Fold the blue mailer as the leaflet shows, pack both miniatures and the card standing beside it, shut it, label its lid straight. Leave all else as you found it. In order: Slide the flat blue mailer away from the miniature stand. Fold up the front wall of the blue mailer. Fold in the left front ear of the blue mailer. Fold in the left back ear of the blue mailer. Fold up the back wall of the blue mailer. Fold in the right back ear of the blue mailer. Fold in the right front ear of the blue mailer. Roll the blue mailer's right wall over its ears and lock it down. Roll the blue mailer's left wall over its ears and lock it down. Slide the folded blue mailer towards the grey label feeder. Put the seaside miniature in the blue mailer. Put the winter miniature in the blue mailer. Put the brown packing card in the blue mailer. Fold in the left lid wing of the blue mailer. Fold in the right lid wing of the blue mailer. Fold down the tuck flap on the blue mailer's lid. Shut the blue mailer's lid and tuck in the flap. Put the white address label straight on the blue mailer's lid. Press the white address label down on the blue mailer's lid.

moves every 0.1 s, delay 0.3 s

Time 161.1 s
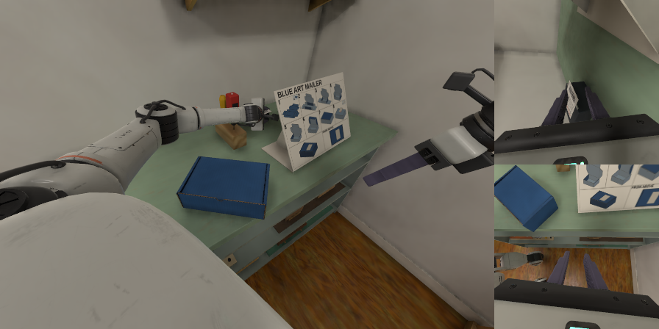C543 R574574319472591531588512545036e609536228 L520593447529542586504589455044e445549340 E539542

hold
L502501506
L505502512500501500488
L507502514
L505501513500501500500
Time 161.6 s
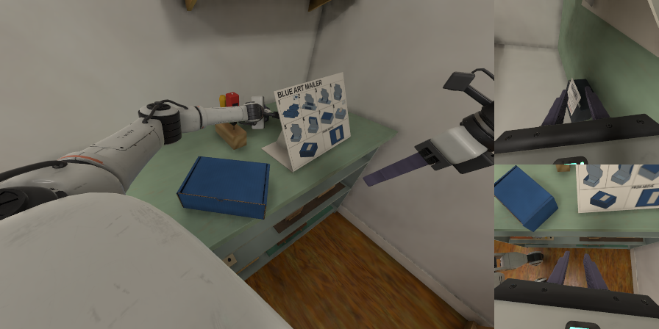C543 R574574319472591531588512545036e609536228 L519592448527542587505589455044e446549340 E539542

L503500508
hold
hold
L499500500500500500468
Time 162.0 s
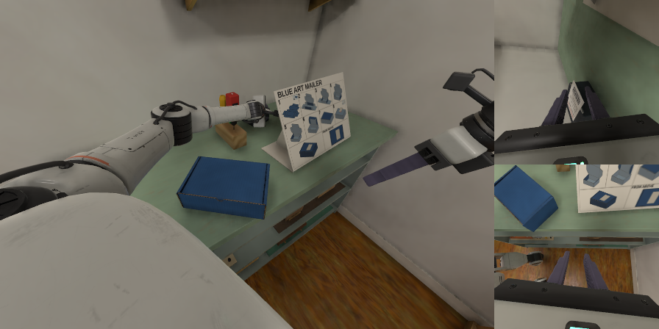C543 R574574319472591531588512545036e609536228 L521593453528542586505589455036e454550340 E539542

hold
hold
hold
L499504502
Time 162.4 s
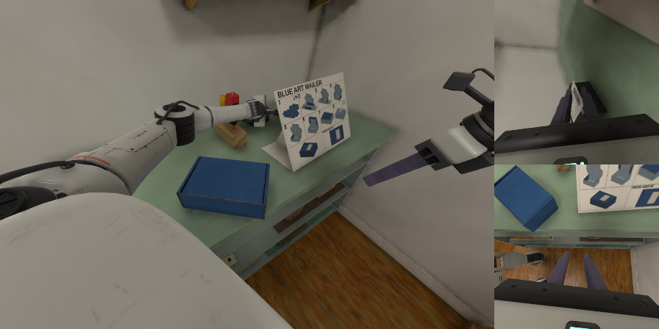C543 R574574319472591531588512545036e609536228 L522593453528542586504589455012e454550340 E539542

L499499502500501502500
L499493501500502504500
L500488501502504508500
L501482500504507512500
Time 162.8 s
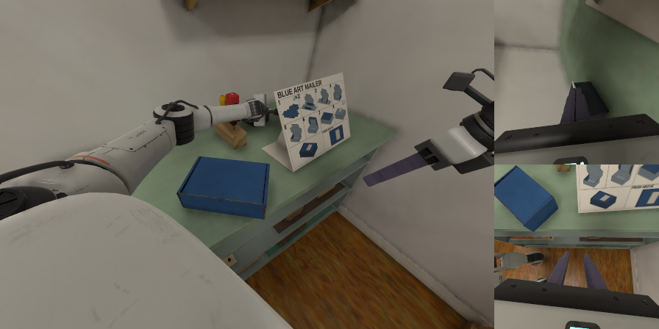C543 R574574319472591531588512546036e609536228 L522592454528541587505590456001e454550340 E539542

L501482500504508514500e500483503
L501483501505508515500
L501485501505508514500
L500489501504507513500
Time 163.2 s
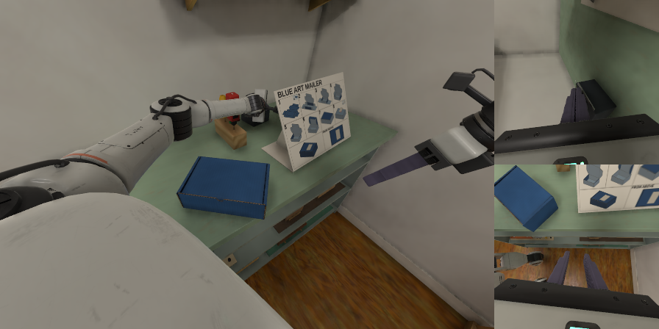C543 R574574319472591531588512545036e609536228 L522586454529541586491591460000e453546340 E539542

L500493501502504508500
hold
hold
hold
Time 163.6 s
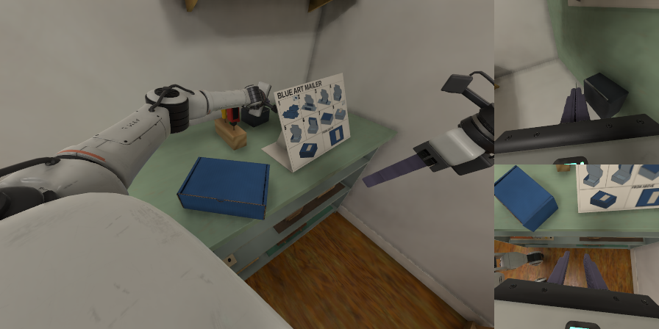C543 R574575319472591531588512546036e609537228 L522581455530542586467589469000e453541341 E539542

hold
L509502495504506502500
L517504490509513505500
L519506487509515506500
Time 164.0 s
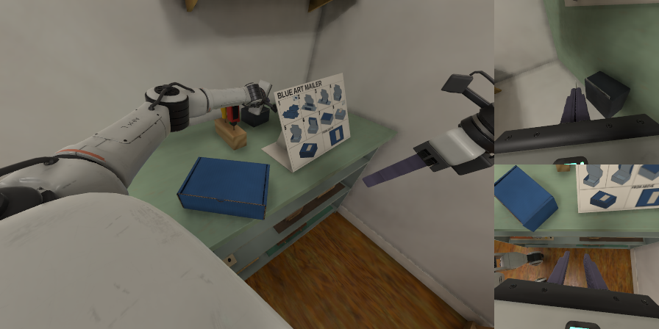C543 R574575319472591531588512545036e609537228 L522580455530542586465588469000e453540341 E539542

L520506483508516505500
L517506477507516506500
L512506472506515506500
L505506468504513506500
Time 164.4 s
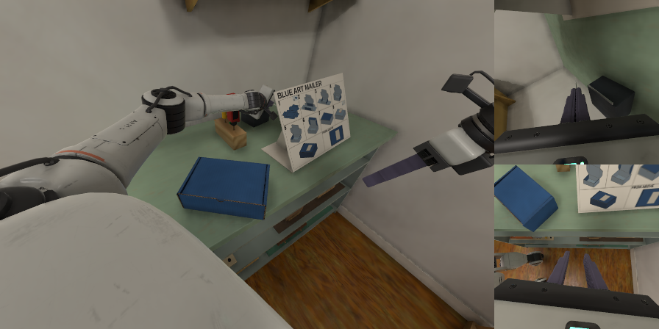C543 R574575319472591531588512545036e609537228 L528582451541536584456588484000e450542341 E539542

L498505467503511505500e469504497
L492501468501509504500e465505494
L487500468500508504500e464502492
L484498467499507503500
